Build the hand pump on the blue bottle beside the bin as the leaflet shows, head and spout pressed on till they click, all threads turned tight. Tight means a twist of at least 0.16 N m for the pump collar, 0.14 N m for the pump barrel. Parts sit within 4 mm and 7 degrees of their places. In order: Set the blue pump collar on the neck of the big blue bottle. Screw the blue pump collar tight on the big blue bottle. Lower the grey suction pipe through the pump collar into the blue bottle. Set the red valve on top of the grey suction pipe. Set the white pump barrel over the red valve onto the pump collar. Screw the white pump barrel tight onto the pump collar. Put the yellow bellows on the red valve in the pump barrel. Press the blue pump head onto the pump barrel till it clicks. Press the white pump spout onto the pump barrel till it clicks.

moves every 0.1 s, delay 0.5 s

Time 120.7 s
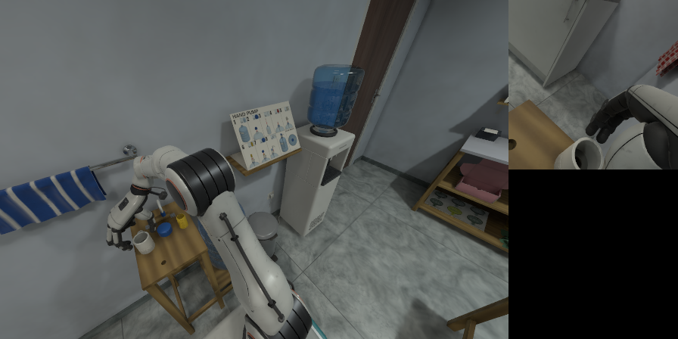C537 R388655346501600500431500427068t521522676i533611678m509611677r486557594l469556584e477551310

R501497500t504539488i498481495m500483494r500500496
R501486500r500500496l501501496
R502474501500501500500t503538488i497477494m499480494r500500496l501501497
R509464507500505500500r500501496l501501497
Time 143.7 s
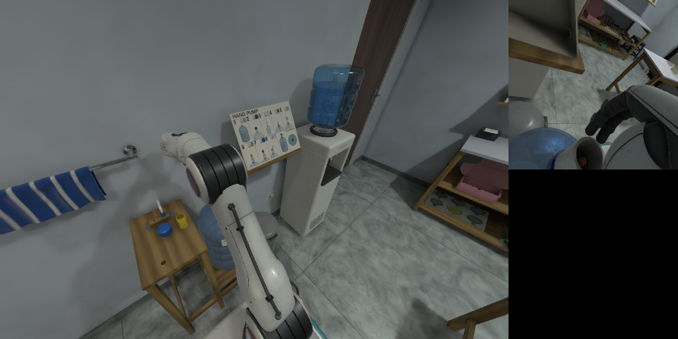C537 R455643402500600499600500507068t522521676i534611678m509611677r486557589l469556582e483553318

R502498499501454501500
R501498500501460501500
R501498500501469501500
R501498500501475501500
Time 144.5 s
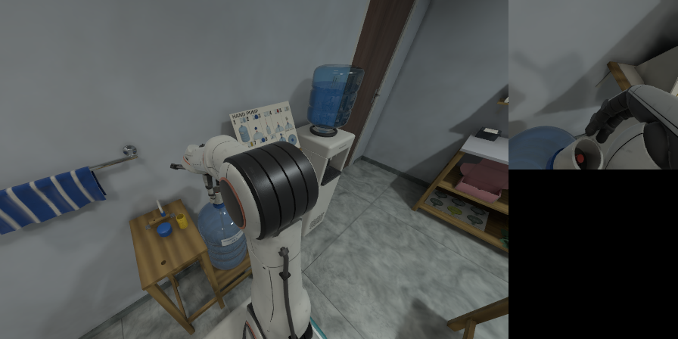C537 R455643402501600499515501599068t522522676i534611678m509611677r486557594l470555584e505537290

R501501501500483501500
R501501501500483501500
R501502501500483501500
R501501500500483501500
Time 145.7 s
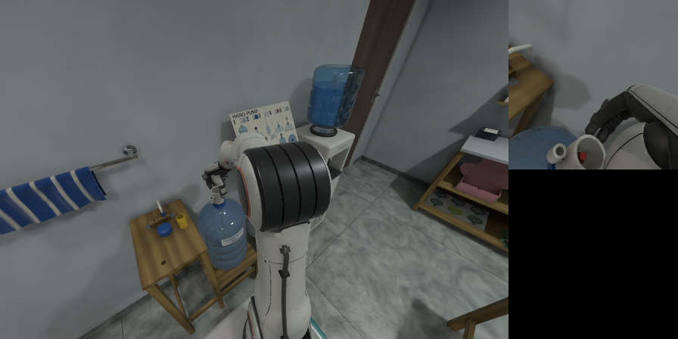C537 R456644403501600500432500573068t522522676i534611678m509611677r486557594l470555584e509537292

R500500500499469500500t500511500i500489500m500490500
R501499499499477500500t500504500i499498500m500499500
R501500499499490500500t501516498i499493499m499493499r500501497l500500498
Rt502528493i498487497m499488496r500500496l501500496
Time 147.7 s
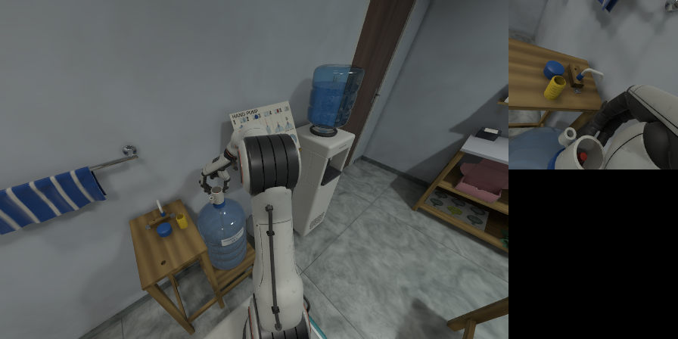C537 R455644403500600500400500503049t521532676i534603678m509602677r486559580l469559573e507544313

R500500498501529500500
R500501498501523500500
R500501498501519499500
R500501498501518499500
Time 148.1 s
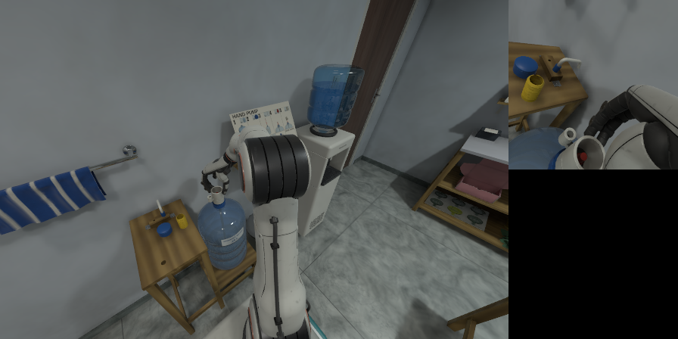C537 R455644403500600499408500538049t521532676i534603678m509602677r486561579l469559572e508541305

R500501498500518499500
R500501499500518500500
R500501499500518500500
R500500498500517499500
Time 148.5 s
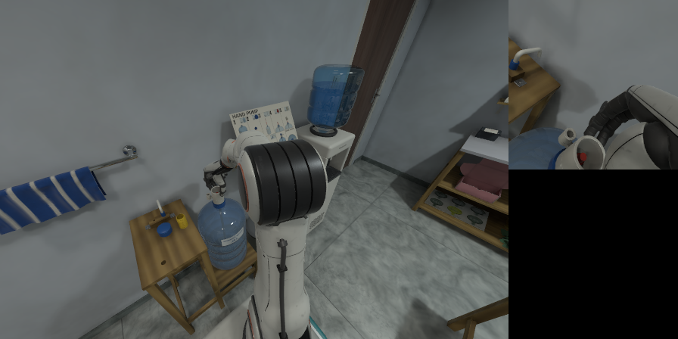C537 R455644403499600499430500572049t521532676i534603678m509602677r486561579l469559572e509538294

R500500498501517499500t504529493m499488497
R500501499501517499500
R500500499500517499500
R500500499500518499500
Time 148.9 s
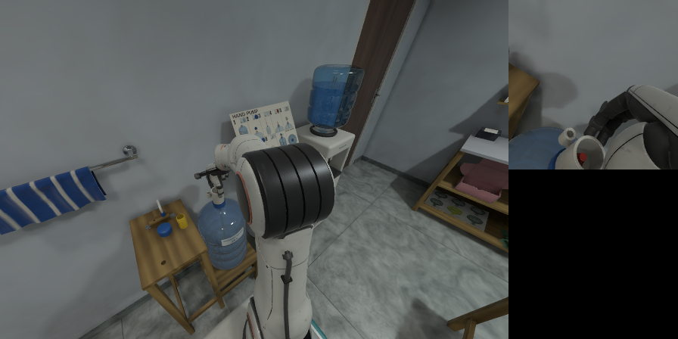C537 R455644403499600499452500588049t521532676i534603678m509602677r486561579l469559572e509537289

R500501499500521499500
R500501499500524499500
R500500499500526499500
R500500499500528499500
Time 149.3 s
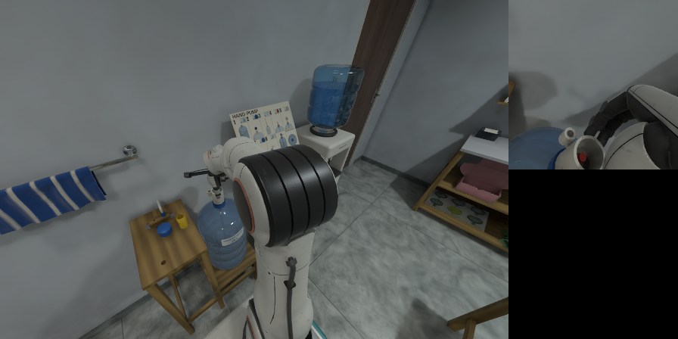C537 R455644403499600500476500597049t522532676i534603678m508602677r486561579l469559572e509536287

R500501499500535499500t502527493i498484497
R499500499500543499500
R499500500499547499500m500489497
R500501500499549499500
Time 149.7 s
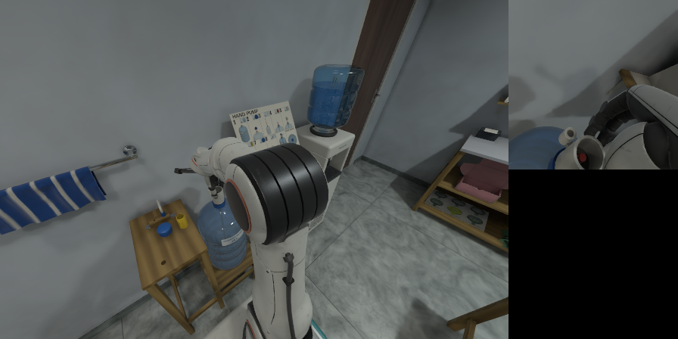C537 R455644402499600500509500600049t522533676i534604678m508602677r486561579l469559572e507537288

R500500500499551499500i498485497
R500500500499551499500
R500501500499544499500
R500501500499535500500
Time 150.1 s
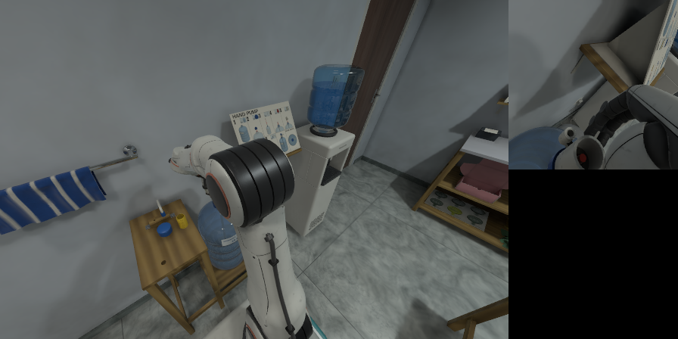C537 R455644402499600500562500579049t523533676i534604678m508602677r486561579l469559572e499539296

R501500499499525500500
R501500499499518500500
R501501499499515500500t502526494
R501501499499513500500
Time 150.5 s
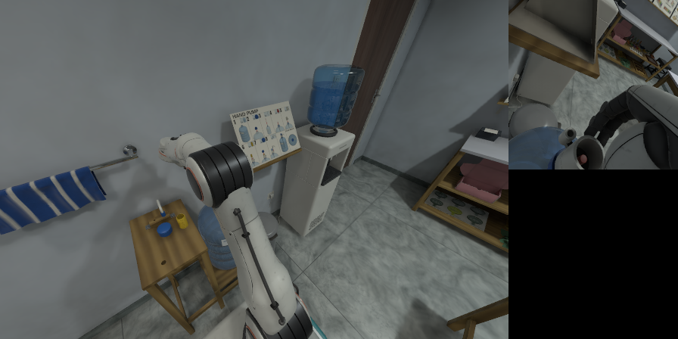C537 R455645402500600501599500516049t522532676i533604678m509602677r486561579l469559572e486548312

R501500499500513500500
R501500499500514500500
R501500498500514500500
R501500498499514500500
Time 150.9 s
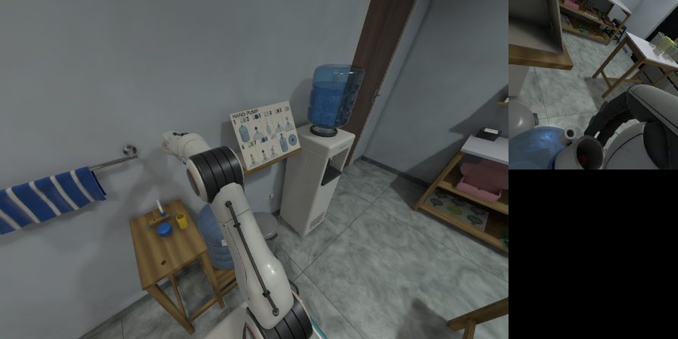C537 R455645402500600500598500480049t522532676i534604678m509602677r486561579l469559572e481556322

R501500498499510501500t505525494i498487497m500490497
hold
R500500498500502500500t506524494
R500500498t506526494
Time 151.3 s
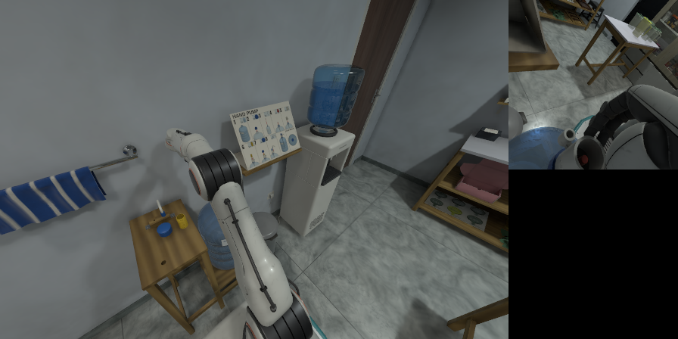C537 R455645402500600500592500462049t520532676i534603678m509602678r486561579l469559572e480560326

R501499499500500500500m499489497
hold
hold
hold
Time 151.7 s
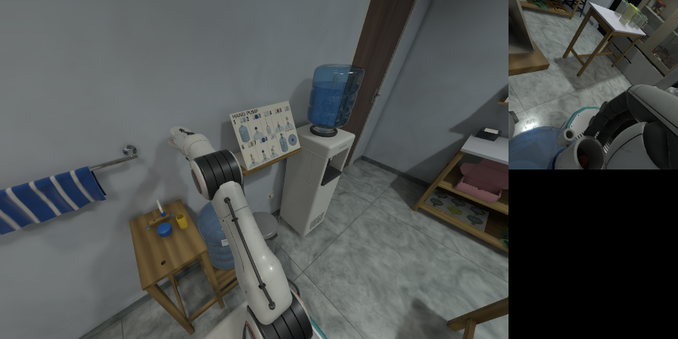C537 R455645402499600500588500452049t520532676i534603678m509602678r486561579l469559572e479562329

R501499499500500500500
Rt507526494
hold
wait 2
Rt504515497i499493498m500494498
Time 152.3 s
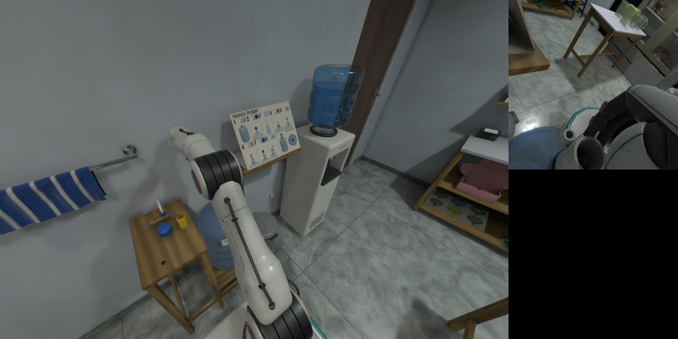C537 R455645402500600500588500453049t520532676i534603678m509602678r486561579l469559572e479562329

Rt500501500i500499500m500499500
Rt500499500i500501500m500501500
Rt500499500i500502500m500502500
Rt500499500i500502500m500502500r501500500l499500500
Rt500498500i500503500m500503500
Rt501494500i500504500m500504500r500499502l500499502
Ri500503500r499497509l502497507
Rt501497500r499499507l501498505
Rm500501500r500499504l501498507
R500494499500501500500t501497500i500503500m500504500r500497505l501499506
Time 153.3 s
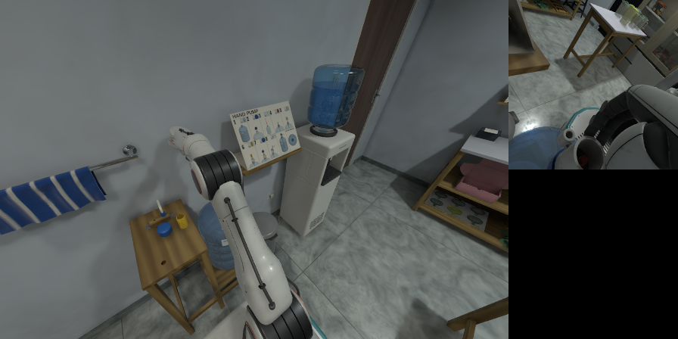C537 R455645402500600500588500453055t520529676i534605678m509605678r486561579l468559572e479562329

R500483499500502500500r500497505
R499470496500500500500t501505500i500495500m500495500r500499506l501500504
R497460490500498500500t500506500i500495500m500494500
R490462480500495500500i500495500m500495500
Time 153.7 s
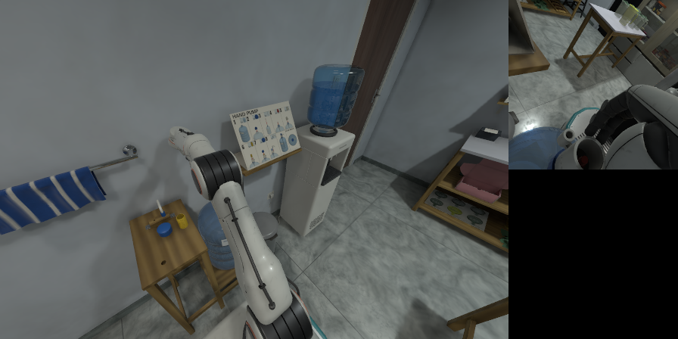C537 R455645402500600500588500453063t520524676i534609678m509608678r486559587l469557578e479562329

R481476465500491500500t500504500i500495500m500495500
R473489453500486499500t500503500
R469494450500481499500t500503500
R467495458499476500500t500503500l500500499
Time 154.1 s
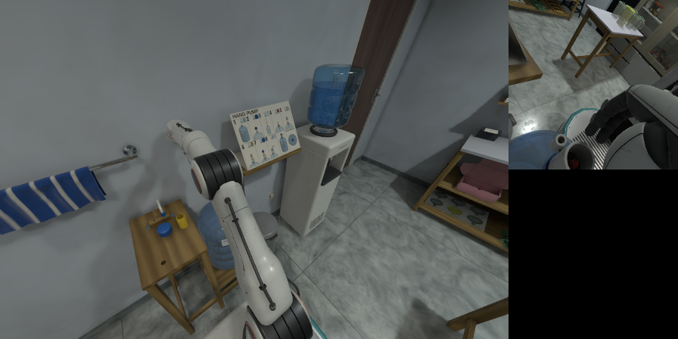C537 R454635401500600500588500452062t522524677i534608678m509608678r486557592l470556584e480561328

R464495470499468500500t501511498i499494499m500495499r500501497l500500497
R462496480499462500500t500501500i500499500m500499500r500500501l500499500
R463496485499461500500i500501500m500501500r500500501
R466501488500463501500
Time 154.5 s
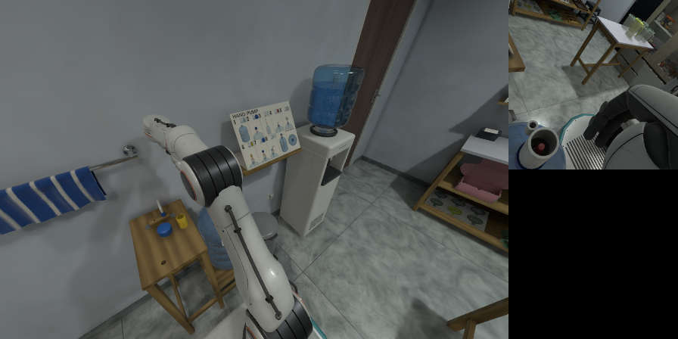C537 R445626386500600501595500468051t522530677i534602678m509602678r486557593l470556585e480553316

R468512489500466501500l501500500
R475526491500474501500
R487540496500486502500
R498544500
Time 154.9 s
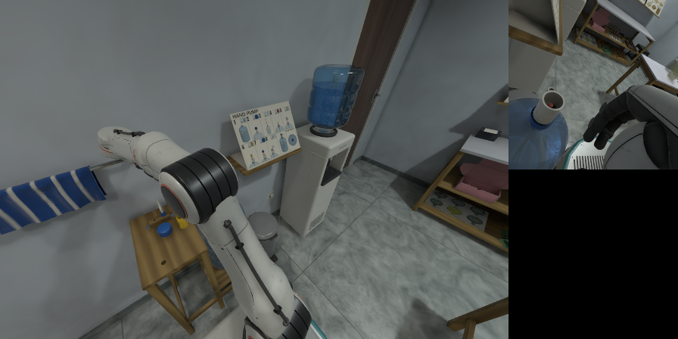C537 R429625374501600500598500518042t522535676i533599678m509599677r486557593l469555584e479548303

R502537501
R503524500
R502511500
R502502500
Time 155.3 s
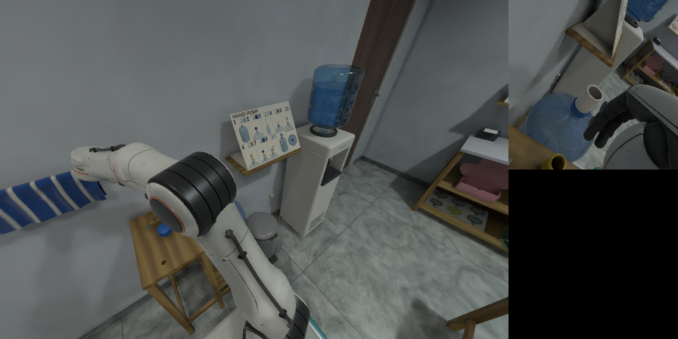C536 R416633369501600499581499559048t521532677i534601678m509602678r486557594l470555585e479546297

hold
hold
hold
hold
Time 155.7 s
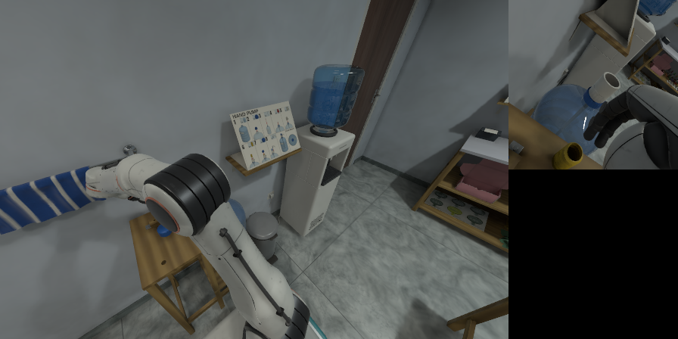C537 R416647369500600499580501560048t521532677i534601678m509602678r486557594l470555585e476547298

R502499501
hold
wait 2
R503505503501500500500
R504510507
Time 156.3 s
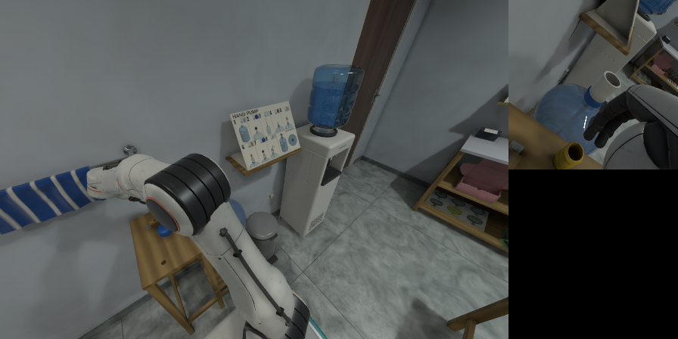C537 R416647369500600499580501560048t521532677i534601678m509602678r486557594l470555585e477547298

R505515508
R504517507500499499500
R503517504
R502514501501500500500t500503500i500498500m500498500
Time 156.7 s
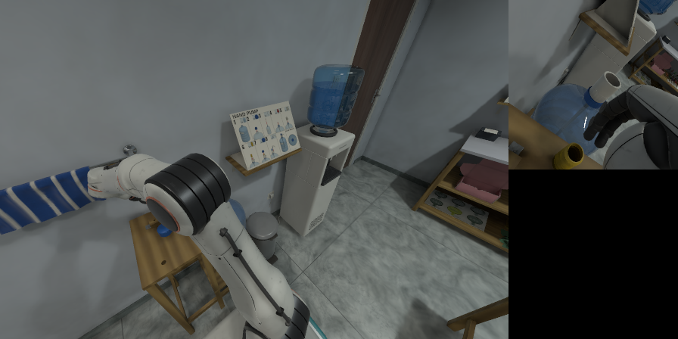C537 R416647370499600500580501560048t521532677i534601678m509602678r486557594l470555585e477547298

R502509500t500508500i500492500m500492500
R501504499t500511500i500489500m500488500
Rt500501500i499500500m500499500
Rt500504499i500499499m500499499r500500498l500501498
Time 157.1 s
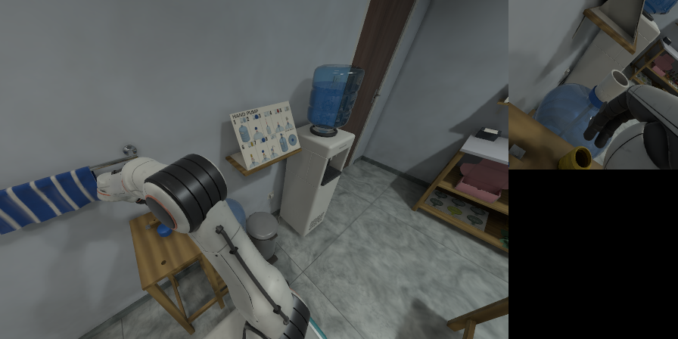C537 R417656373501600500580499560048t521532677i534601678m509602678r486557594l470555585e474549300

Rt501508498i499498499m500500499r500500496l501500496
Rt501511498i500494499m500495499r500500496l501501496
R503497500t500507499i499495500m500497500r500500496l501501496
R508488501500499500500r500500496l501501496
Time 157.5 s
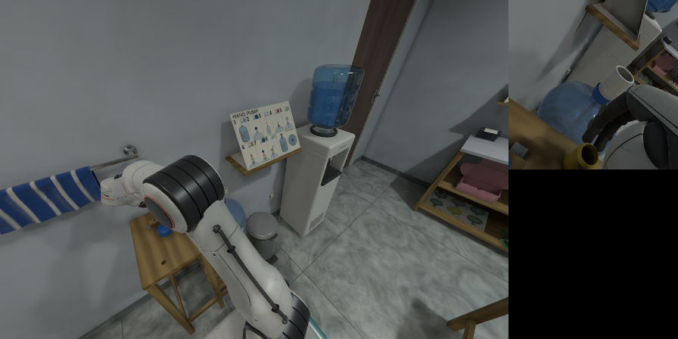C537 R417658373501600501580499560033t521539677i534594678m509593678r486557594l470555585e473550301

R515477503500498500500t500504499r500500496
R528467507500497501500i500496499r500501496l500501497
R539463510500496500500t501506499r499501496l500501497
R545459512500495500500t501507499i500495499r499501496l500501497
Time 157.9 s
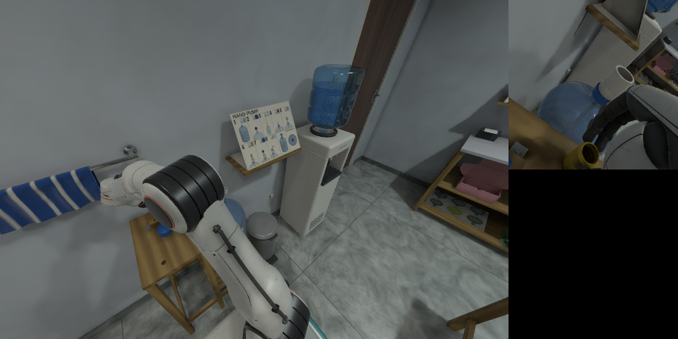C537 R417658373501600501580499560031t522542676i534595678m509593677r486557590l470556581e473550301

R545458514500495499500t501508498m500498499r499501496l500501497
R540458522500496499500
R533459530500497499500t501510498i499493499m500496499r500502498l500501498
R528458537t501509498i499493498r500502499
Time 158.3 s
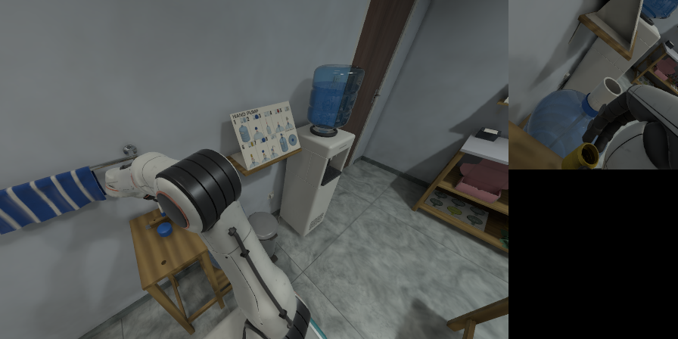C537 R428646376500600501577500564032t521541676i534594678m509593678r486558584l470557576e485543296

R525461540500499499500
R522479536r499502499
R518501529501499499500
R510518517
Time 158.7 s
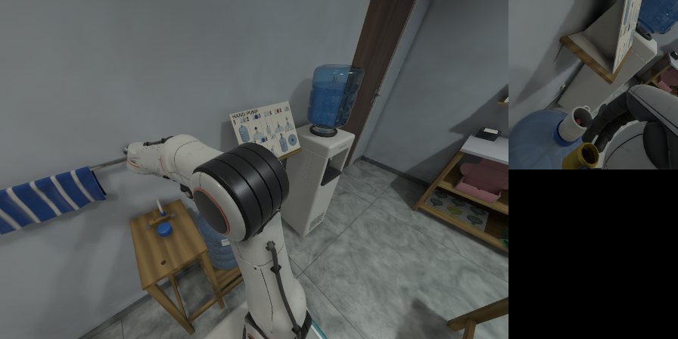C536 R443630384499600500573500569031t521542676i534595678m509593677r486558581l469558573e497539291

R503526505
R499519499
R500507498
R501499499
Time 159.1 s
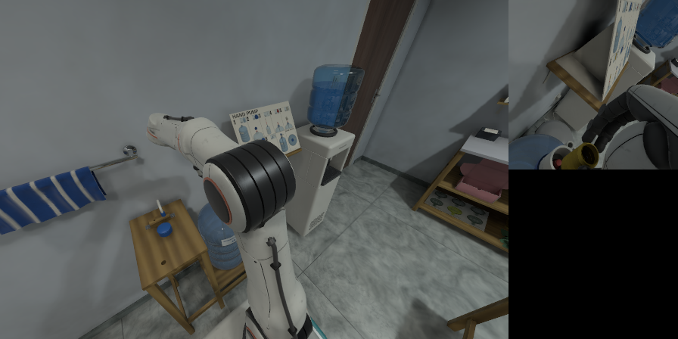C537 R454618399500600499572501570031t521541676i534594678m509592678r486561580l469559572e499539294

Rt502506499i499495499m500498499
hold
hold
R500500499
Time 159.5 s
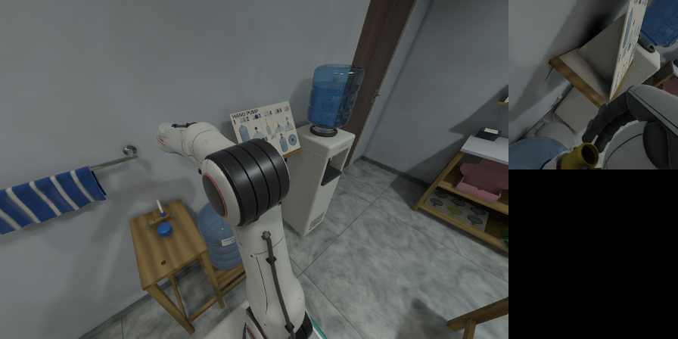C537 R455626402501600500571499570031t521541676i534594678m509592678r485561579l469559572e498540296

hold
R500500499
R500499499
hold
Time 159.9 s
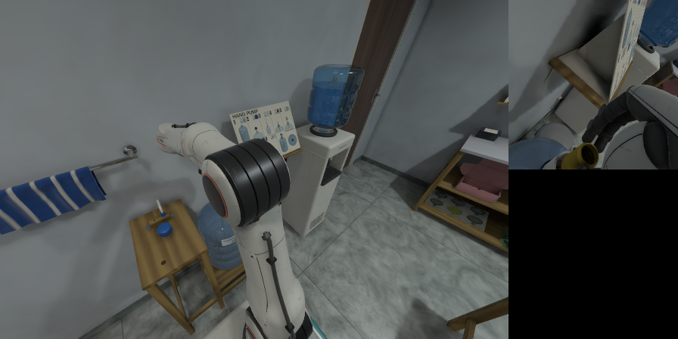C537 R455626402501600501571499570031t522541677i534594678m509592677r485561579l469559572e498539296

hold
R501506499501500500500
R500514498502500499500
R500520498
R500522499
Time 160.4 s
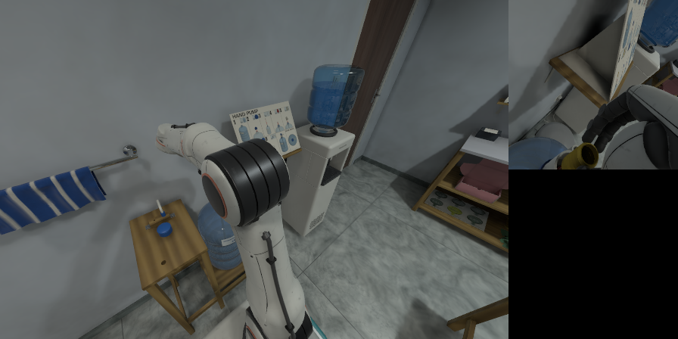C537 R455626402501600501571499570031t522541677i534594678m509592677r485561579l469559572e498540296

R501521500
R501516500
R501510499
R501504499t500508499
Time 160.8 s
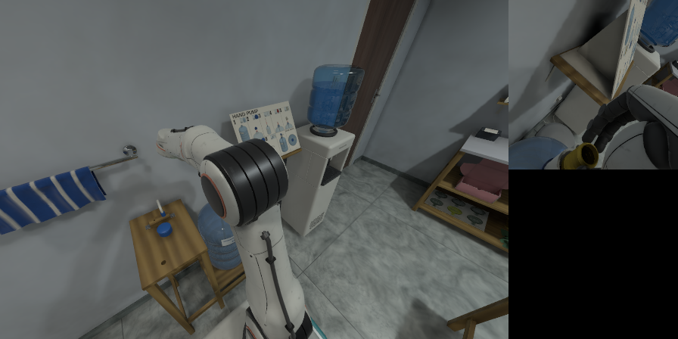C537 R455630402501600502571497570031t522541677i534594678m509592677r485561579l469559572e497540296

R501501500
hold
hold
hold
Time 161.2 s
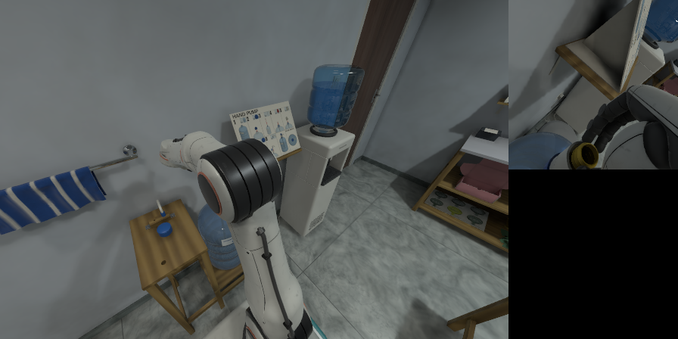C537 R455639402502600502571497570031t522541677i534594678m509592677r485561579l469559572e496541298

Rt501503499i500497500m500499500
Rt500500499i500499500m500499500
Rt500499500i500501500m500501500
Rt500499500i500502500m500502500
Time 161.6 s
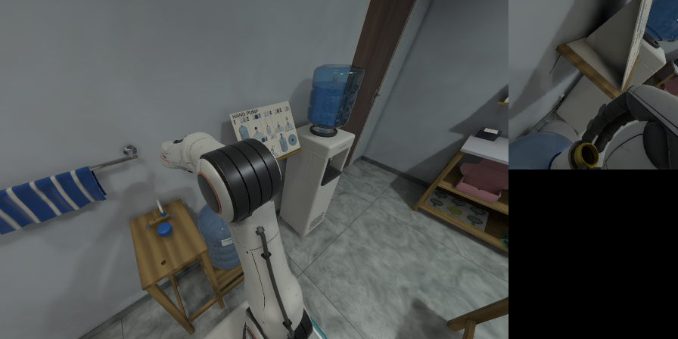C537 R455639402501600502571497570031t521541677i534594678m509592677r485561579l469559572e495541299

Rt500498501i500503500m500503500
Rt500497500i500503500m500503500
Rt500495500i500503500m500504500r500498505l501498504
Ri500501499l500498505
Rr500497510l501498508
Rl501499506
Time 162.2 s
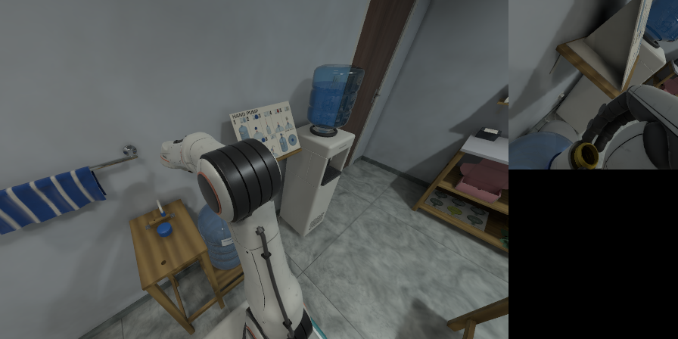C537 R455639402502600502571497570035t521539677i534596678m509594678r485561579l469559572e495541299

R501491499t500498499i500503500m500503500r500500505l501500504
R501478499t500498500r500500503l500500502
R496467496t500495500i499505501m500505501r500500503l500500502
R487464489t500491500i499509500m500509500
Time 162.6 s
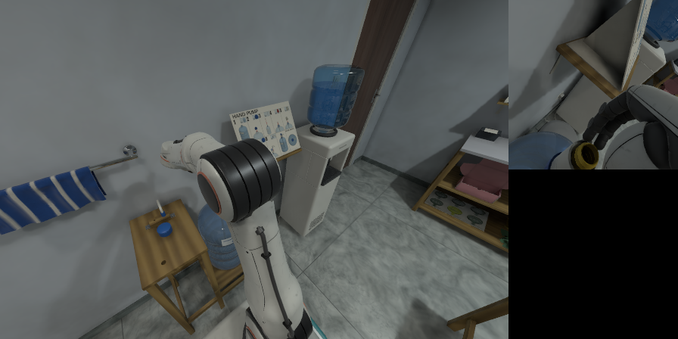C537 R455639402502600502571497570043t521534677i534598678m509598678r486559584l469557576e495541299

R475477480500498500500t500490500i500510500m500510500r500499502l501500502
R463499471499497500500l501499501
R455516465499497500500r500500501l501499501
R453522463499497501500
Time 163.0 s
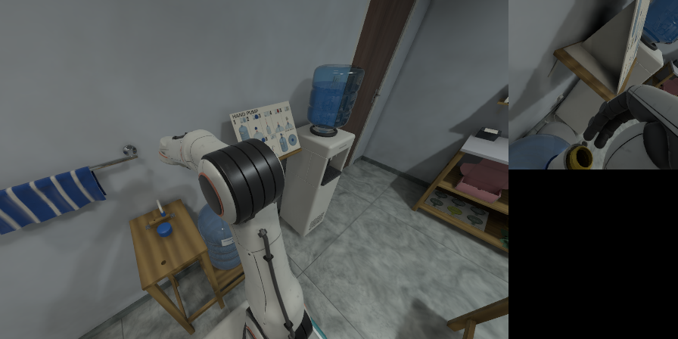C537 R455633402501600502571497570047t521533677i534601678m509601678r486558591l469556582e496540298

R454521463499497501500
R453521463498496501500
R453521463498496501500
R454521463498497502500
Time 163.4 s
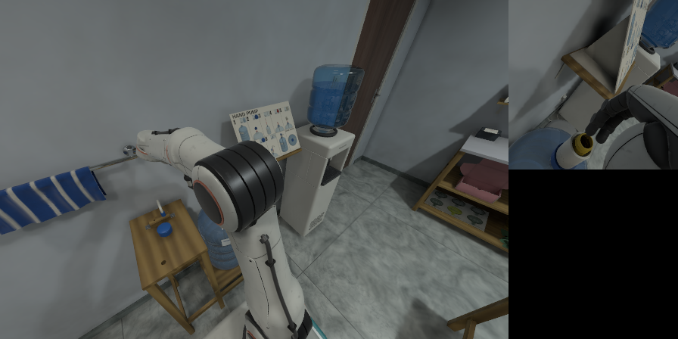C537 R442627392501600502569497572067t521523677i534611678m509611678r486557594l469556584e496540294

R455522465499497502500
R459524467499497501500
R470526475499497501500
R486529488
